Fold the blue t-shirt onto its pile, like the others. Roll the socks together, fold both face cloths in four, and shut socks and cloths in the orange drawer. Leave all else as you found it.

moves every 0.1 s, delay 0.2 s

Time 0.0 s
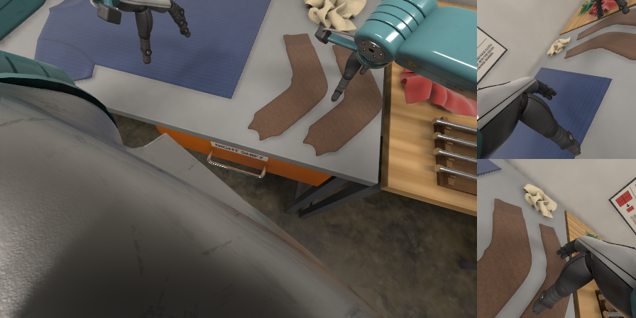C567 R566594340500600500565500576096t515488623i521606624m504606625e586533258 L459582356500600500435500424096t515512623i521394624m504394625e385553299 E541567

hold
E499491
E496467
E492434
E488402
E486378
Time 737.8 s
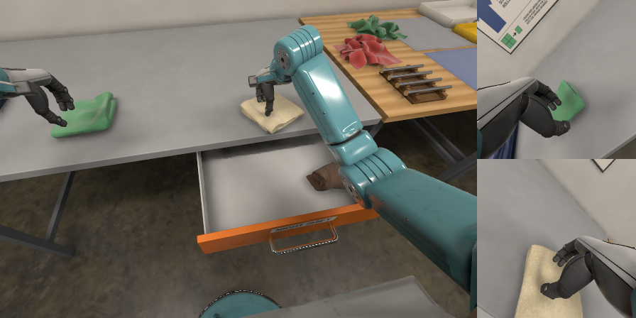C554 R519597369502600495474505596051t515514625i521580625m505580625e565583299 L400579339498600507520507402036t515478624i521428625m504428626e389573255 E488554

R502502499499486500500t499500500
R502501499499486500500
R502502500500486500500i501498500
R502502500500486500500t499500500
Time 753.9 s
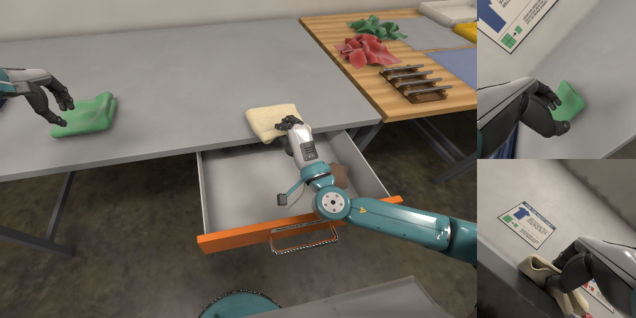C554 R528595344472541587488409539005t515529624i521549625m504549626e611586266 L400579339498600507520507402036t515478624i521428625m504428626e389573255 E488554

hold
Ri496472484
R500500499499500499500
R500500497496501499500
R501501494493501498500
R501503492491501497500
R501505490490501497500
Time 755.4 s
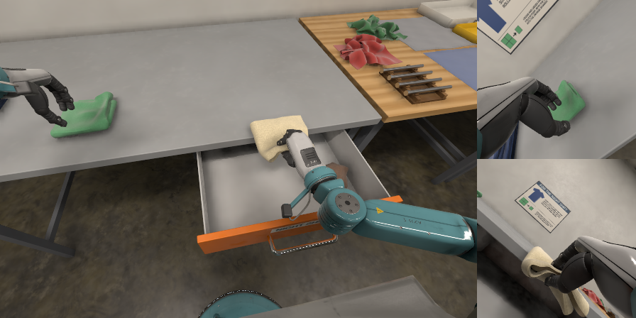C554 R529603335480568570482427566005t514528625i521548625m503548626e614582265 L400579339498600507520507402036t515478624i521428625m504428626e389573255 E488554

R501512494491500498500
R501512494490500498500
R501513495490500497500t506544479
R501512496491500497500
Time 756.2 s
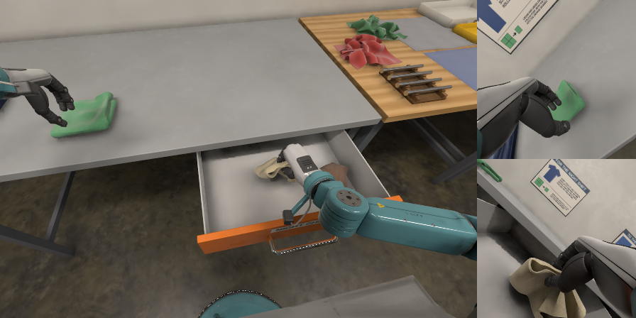C554 R530614330486585552478447581005t515528625i521548625m503547625e614582266 L400579339498600507520507402036t515478624i521428625m504428626e389573254 E488554

hold
hold
hold
hold
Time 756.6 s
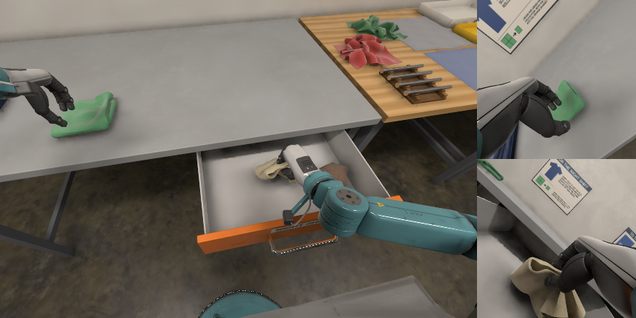C554 R530614330486585551478447582005t515528625i521548625m503547625e614582266 L400579339498600507520507402036t515478624i521428625m504428626e389573255 E488554

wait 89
R500497500501500500500
R500493500503500501500
R499490501505500501500
R498489502506500501500
R498490503506500502500
R498491504506501502500
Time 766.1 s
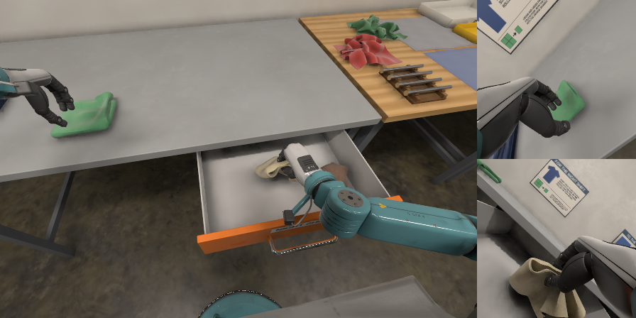C554 R530612330485583554478444580005t515528625i521548625m503547625e614582266 L400579339498600507520507402036t515478624i521428625m504428626e389573255 E488554

R497493506506502501500
R496494509506502501500e493506504
R495496511505502502500e492506505
R495498511505502502500e491507504
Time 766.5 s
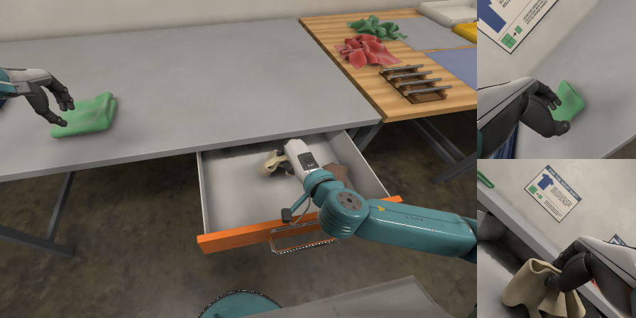C554 R529607333484577562481436574005t515528625i521548625m503548626e612584266 L400579339498600507520507402036t515478624i521428625m504428626e389573255 E488554

R495501511504503501500
R496503510503503500500
R497503509502502500500
R499503506502501500500
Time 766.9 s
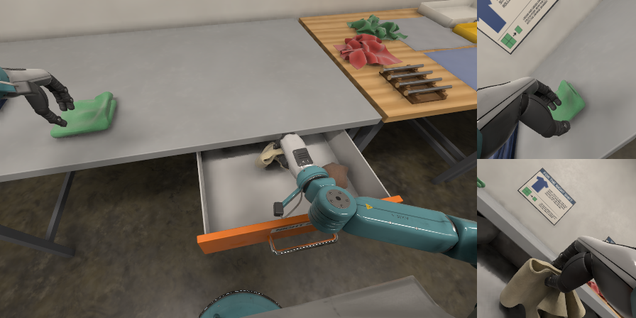C554 R527607337485573567484431571005t514528625i521548625m503548626e610586267 L400579339498600507520507402036t515478624i521428625m504428626e389573255 E488554

R499502503
hold
hold
hold
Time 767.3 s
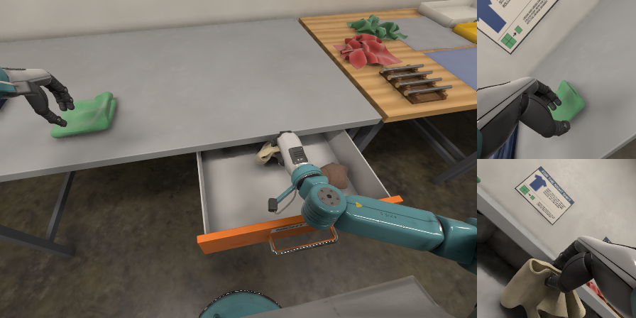C554 R526608340486571569485429569005t514528625i521548625m503548626e607588268 L400579339498600507520507402036t515478624i521428625m504428626e389573254 E488554

hold
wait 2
R499497497498498500500
R498494493496495499500
R497491489494492498500
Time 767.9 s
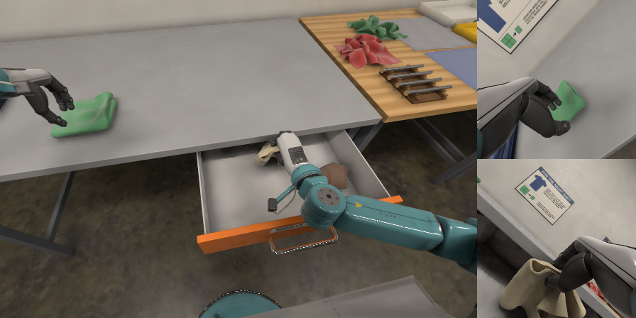C554 R526608339486571569485430570005t514528625i521548625m503548626e608588268 L400579339498600507520507402036t515478624i521428625m504428626e389573254 E488554

R496490487493490498500
R495491487492488498500
R494493488492488497500
R494495489493488496500
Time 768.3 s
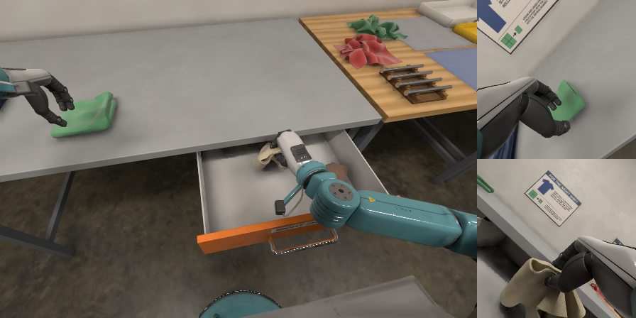C554 R524604334480577560475437573005t515528625i521548625m503548626e613581270 L400579339498600507520507402036t515478624i521428625m504428626e389573255 E488554

R493497490494488496500
R493497492494487496500
R492497492494487496500
R492498492494487496500
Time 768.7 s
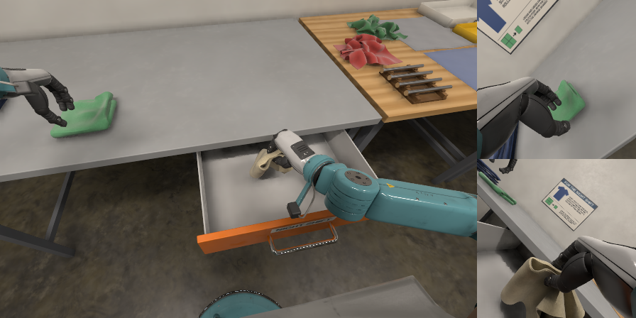C554 R521603329475584548458446573005t516528625i521548625m503547625e616574273 L400579339498600507520507402036t515478624i521428625m504428626e389573255 E488554

R492498492494487496500
R492498493495488496500
R491498494495488495500
R491499494494487495500
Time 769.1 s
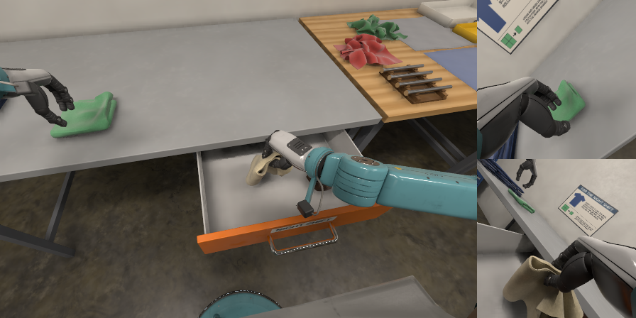C554 R518602326472589536442455568005t516527625i521548625m504547625e618569277 L400579339498600507520507402036t515478624i521428625m504428626e389573255 E488554

R491499495494487495500
R491499495494487496500
R490499496494487496500
R490499496496487495500e493488516
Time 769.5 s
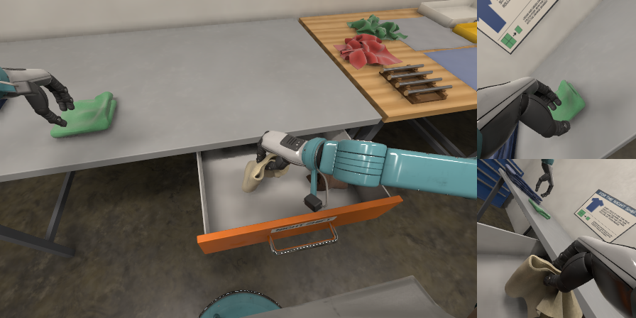C554 R514602323473593524427464559005t517527625i521548625m504546625e616564283 L400579339498600507520507402036t515478624i521428625m504428626e389573255 E488554

R490499496497487494500e491489517
R490499496498487494500e490491516
R490500496498487494500e488492516
R490500496498487494500
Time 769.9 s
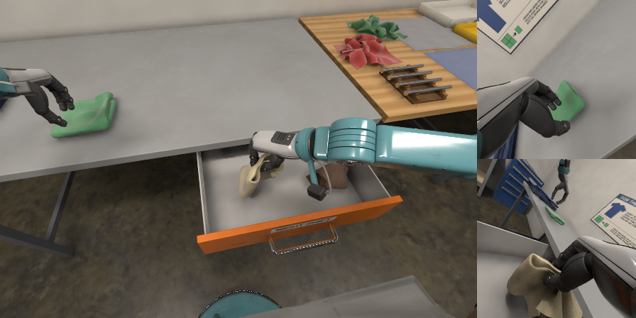C554 R511602321476596515416472547005t518527625i521548625m504545624e614561288 L400579339498600507520507402036t515478624i521428625m504428626e389573255 E488554

R490500496498487493500
R490499496498487493500
R490499497498488494500
R489500497498488494500i496474485
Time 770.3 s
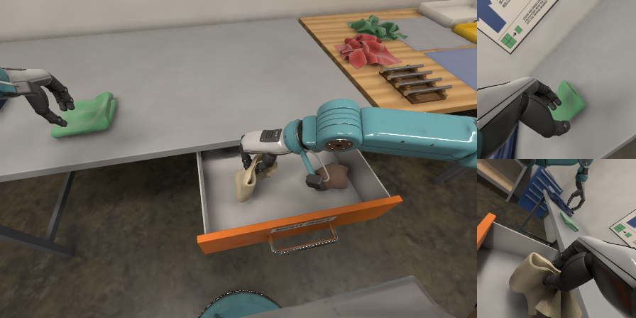C554 R506602319484598508406483528004t519527625i521548625m504545624e607557296 L400579339498600507520507402036t515478624i521428625m504428626e389573255 E488554

R489500497498487493500
R489500497498487493500
R489500497498487494500
R488499498498487494500t501546479
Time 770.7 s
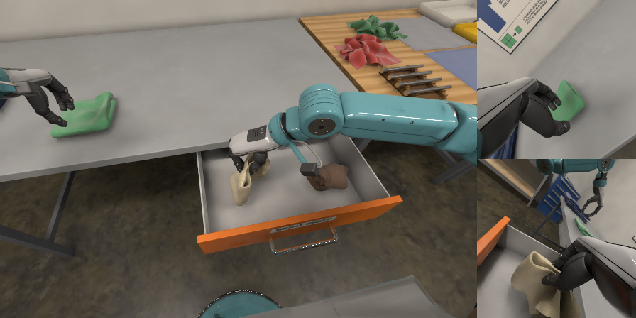C554 R502602317492600503401492511004t519527625i521547625m504544624e599555302 L400579339498600507520507402036t515478624i521428625m504428626e389573254 E488554

R487500498499488493500
R486501498500488492500
R485502497501489492500
R488502497501491493500t501546478
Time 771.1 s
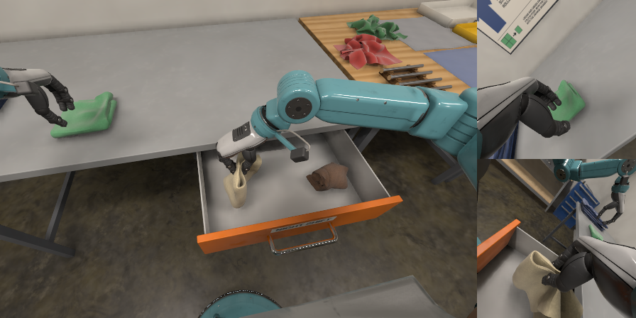C554 R497602316502600500400502492004t520527625i521547625m504544624e589554308 L400579339498600507520507402036t515478624i521428625m504428626e389573254 E488554

R492502498501494495500
R496500499
R498500500500499499500
hold
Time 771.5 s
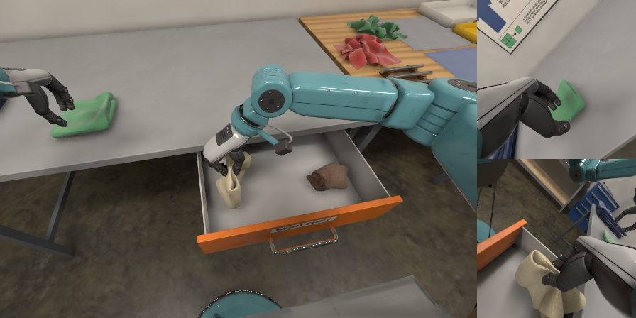C554 R493603315510599502402510481004t521527625i521547625m504544624e582553311 L400579339498600507520507402036t515478624i521428625m504428626e389573255 E488554

hold
hold
hold
hold
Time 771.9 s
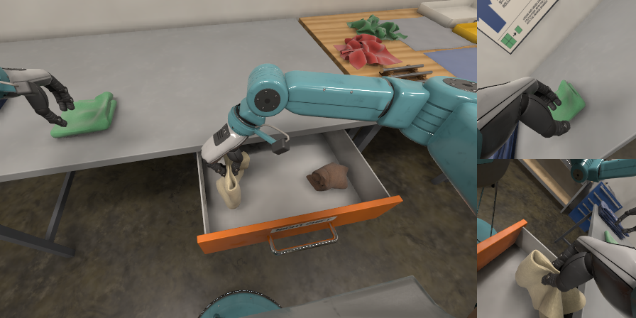C554 R493603315511599502403511480004t521527625i521547625m504544624e581553311 L400579339498600507520507402036t515478624i521428625m504428626e389573254 E488554

hold
hold
hold
hold
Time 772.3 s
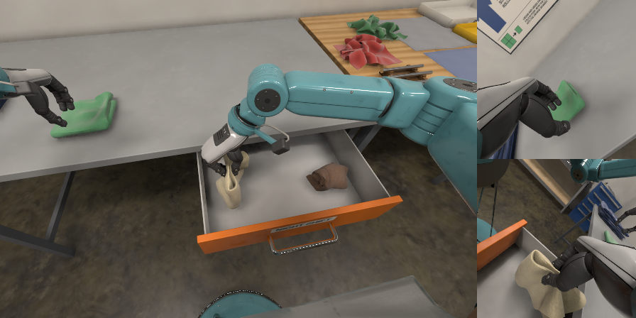C554 R493603315511599502403511480004t521527625i521547625m504544624e581553311 L400579339498600507520507402036t515478624i521428625m504428626e389573254 E488554

hold
hold
hold
R502500500
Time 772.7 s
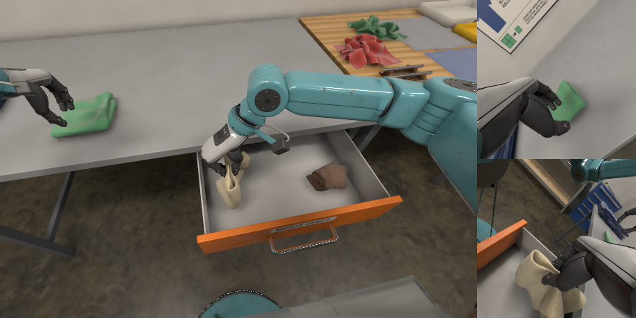C554 R493603315511599502403511480004t521527625i521547625m504544624e581553311 L400579339498600507520507402036t515478624i521428625m504428626e389573255 E488554

R508500501500500501500
R516499503
R525499505499500501500
R530499506499500502500
R532499507499500502500e531495487
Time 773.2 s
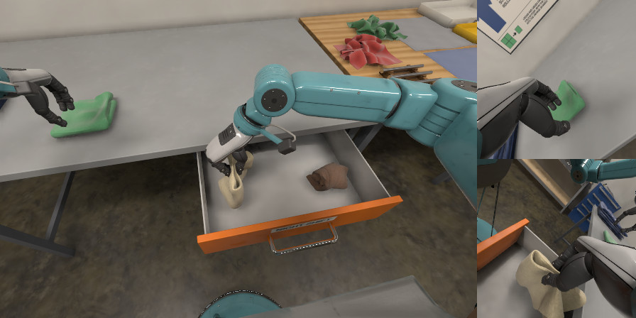C554 R497603316509600502402509480004t521527625i521547625m504544624e587553309 L400579339498600507520507402036t515478624i521428625m504428626e389573254 E488554

R532499507500500502500
R531500506500500502500
R530500505499500502500
R530500506
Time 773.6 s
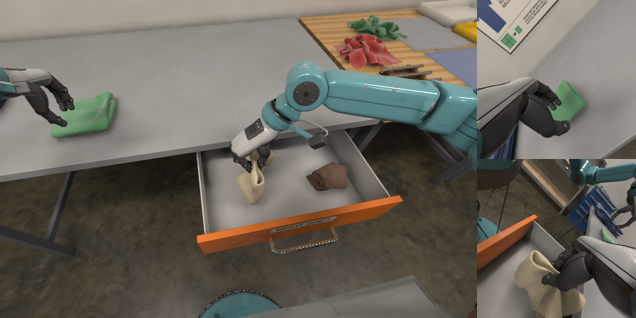C554 R511602319506600502402506480004t521527625i521547625m504544624e600552303 L400579339498600507520507402036t515478624i521428625m504428626e389573254 E488554

R529500506
R530500506500500500500
R530500506
R529501506
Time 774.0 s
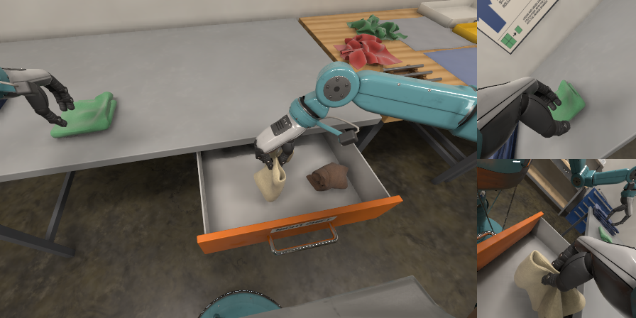C554 R522602321504600501402504480004t521527625i521547625m504544624e607551298 L400579339498600507520507402036t515478624i521428625m504428626e389573254 E488554

R527501506
R522501504
R515502503
R508506502500500498500
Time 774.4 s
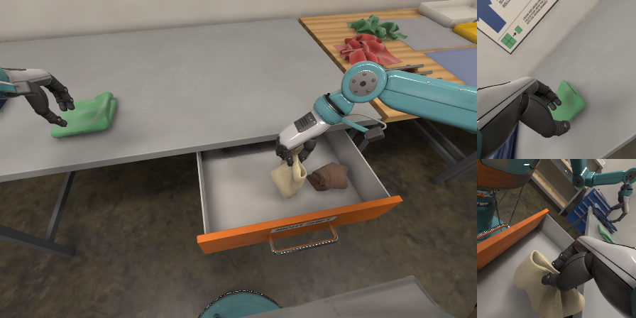C554 R535603324503600501402504480004t521527625i521547625m504544624e615549291 L400579339498600507520507402036t515478624i521428625m504428626e389573254 E488554

R503510501500500497500
R498511500501500496500
R494509499501500496500e495500506
R488506497501500497500e491500509
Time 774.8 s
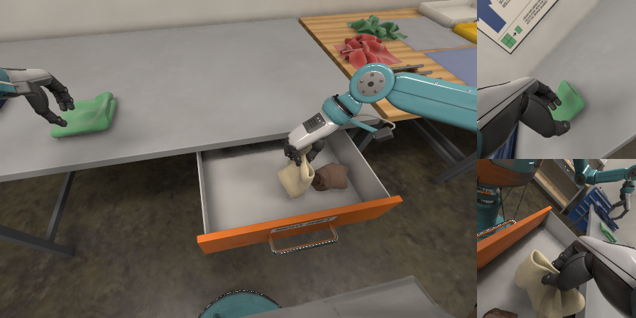C554 R538606324506600501402506480004t521527625i521547625m504544624e615550291 L400579339498600507520507402036t515478624i521428625m504428626e389573254 E488554

R484504497501500497500e489502511
R482504497501500496500e487503512
R483505497500500496500
R484505496500500497500
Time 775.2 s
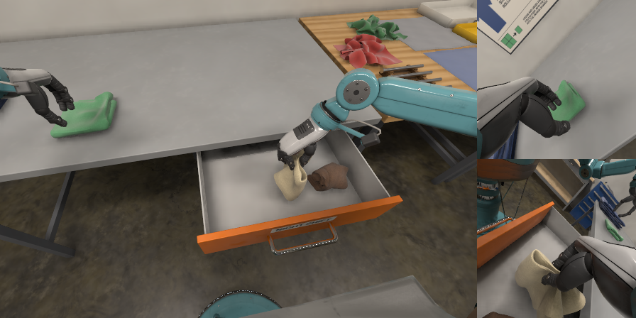C554 R533608323511599503403511481004t521527625i521547625m504544624e611551295 L400579339498600507520507402036t515478624i521428625m504428626e389573255 E488554

R485505496501500497500
R484505497501500497500
R485504497501500497500
R488503498
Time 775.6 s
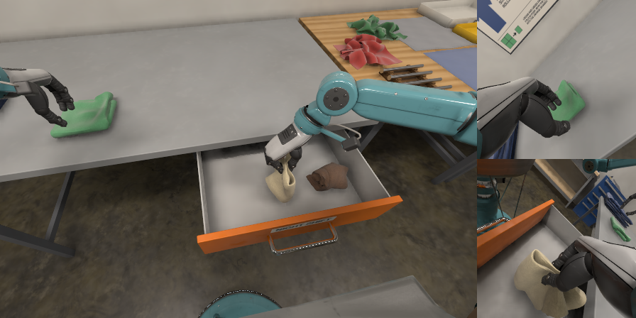C554 R527610322516599503403516481004t521527625i521547625m504544624e605553299 L400579339498600507520507402036t515478624i521428625m504428626e389573255 E488554

R492502498500500498500
R496502499500500499500
hold
R500500500
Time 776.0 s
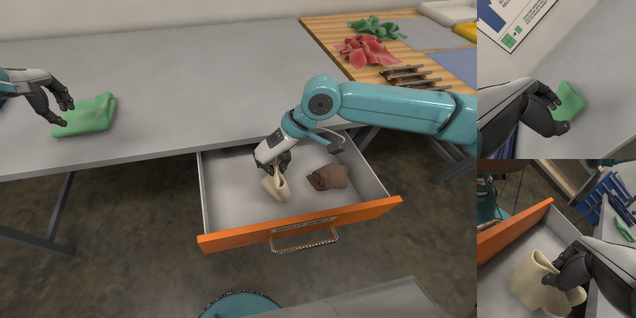C554 R522612321519598504404519481004t521527625i521547625m504544624e602553301 L400579339498600507520507402036t515478624i521428625m504428626e389573255 E488554

hold
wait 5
R498501500
R494502499
R491503498
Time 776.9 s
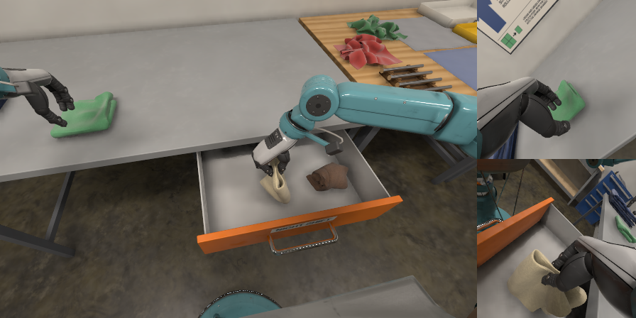C554 R522612321519598504404519481004t521527625i521547625m504544624e602554301 L400579339498600507520507402036t515478624i521428625m504428626e389573255 E488554

R489503498
R488504498
R488504497
R488504497
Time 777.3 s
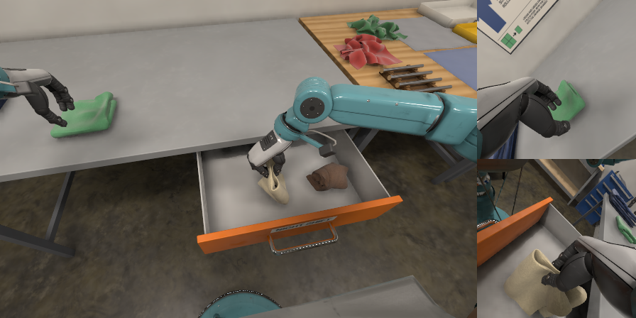C554 R518613320519598504404519481004t521527625i521547625m504544624e598555303 L400579339498600507520507402036t515478624i521428625m504428626e389573255 E488554

R489504498
R488504498500500501500
R488504497
R488504497500500502500
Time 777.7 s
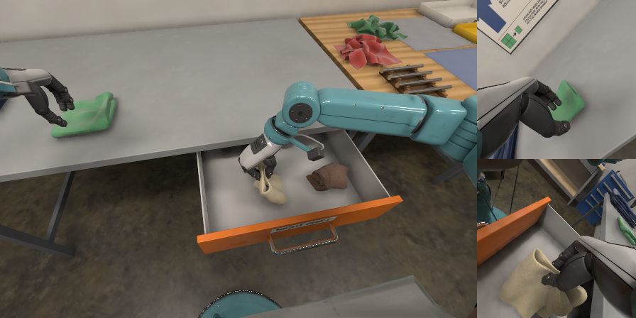C554 R513615319519598504404519481004t521527625i521547625m504544624e594557305 L400579339498600507520507402036t515478624i521428625m504428626e389573255 E488554

R489504498
R489504498499500501500e492501504
R488504498499500502500
R489504498500500503500
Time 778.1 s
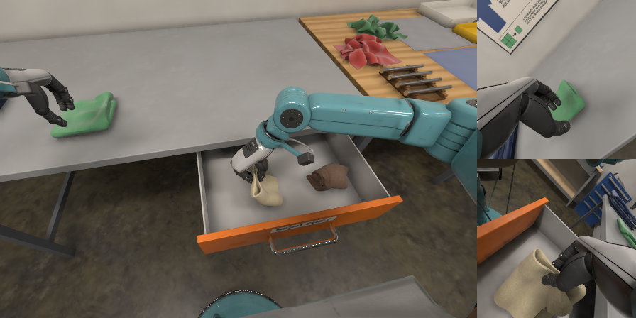C554 R508617318516599503403517481004t521527625i521547625m504544624e591558306 L400579339498600507520507402036t515478624i521428625m504428626e389573255 E488554

R490506497500500503500
R489506498500500503500
R489506498499500503500
R490506498499500503500
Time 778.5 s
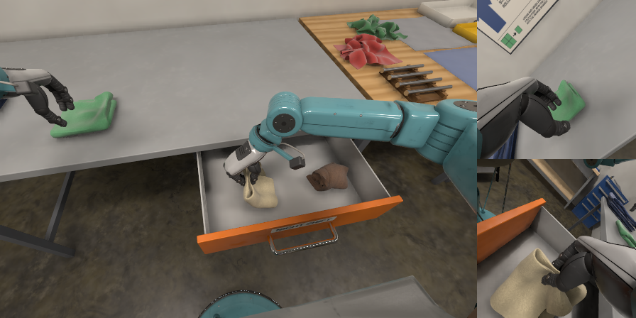C554 R503619317512599503403513481004t521527625i521547625m504544624e588560306 L400579339498600507520507402036t515478624i521428625m504428626e389573255 E488554

R490506498500500503500
R492506499500500502500
R495504499
R498502499500500501500
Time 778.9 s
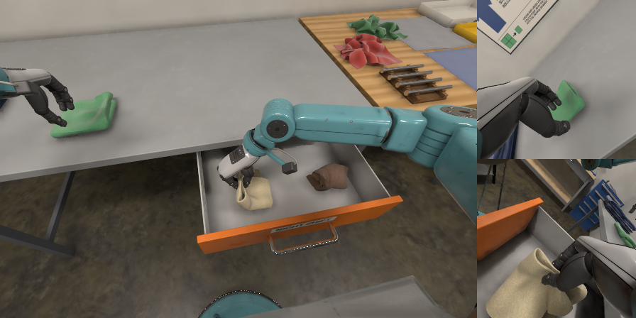C554 R499621316508600502402508481004t521527625i521547625m504544624e586563306 L400579339498600507520507402036t515478624i521428625m504428626e389573255 E488554

hold
R500500500
hold
hold
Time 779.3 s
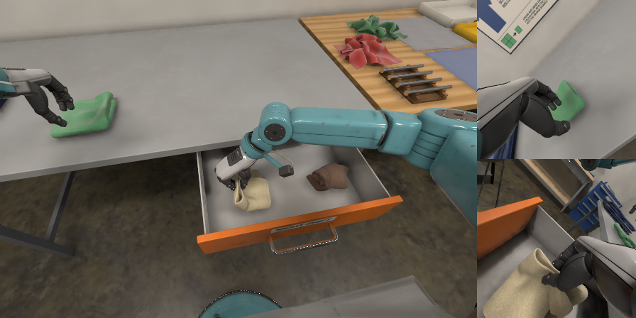C554 R498622316507600502402507481004t521527625i521548625m504544624e586564306 L400579339498600507520507402036t515478624i521428625m504428626e389573255 E488554

R498501500
R497503499500500501500
R495505499
R494505499499500501500
R494506499499500502500
R494507499
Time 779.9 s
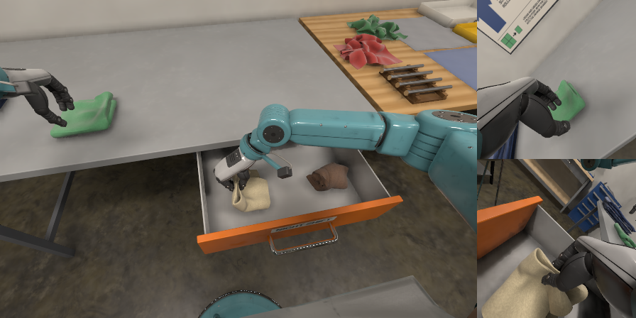C554 R496624316506600502402506481004t521527625i521548625m504544624e584565306 L400579339498600507520507402036t515478624i521428625m504428626e389573255 E488554

R495507499
R495506499500500501500
R495507499500500502500
R495508499500500502500
